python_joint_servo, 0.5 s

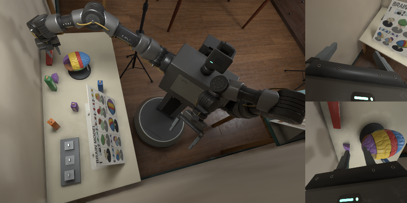R joints -32 126 -31 59 -37 63 33, 336 -792 984, -2 11 -99, -83 55 8, 40. L joints 156 5 -99 135 -71 10 13, 413 59 1178, 71 0 -71, -31 -90 -32, 110. Torso joints 665. Base. Camera 713 -112 1955, -43 -4 -90, -51 84 21
right.servo_j([-0.566, 2.195, -0.537, 1.038, -0.654, 1.098, 0.581])
right.gripper.move(0.040)
left.servo_j([2.726, 0.093, -1.723, 2.350, -1.232, 0.179, 0.228])
left.gripper.move(0.110)
torso.move(0.665)
base.move(0.000, 0.000, 0.000)

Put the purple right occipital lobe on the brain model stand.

right.servo_j([-0.573, 2.143, -0.334, 1.165, -0.705, 0.759, 0.848])
right.gripper.move(0.051)
left.servo_j([2.727, 0.090, -1.722, 2.350, -1.232, 0.181, 0.231])
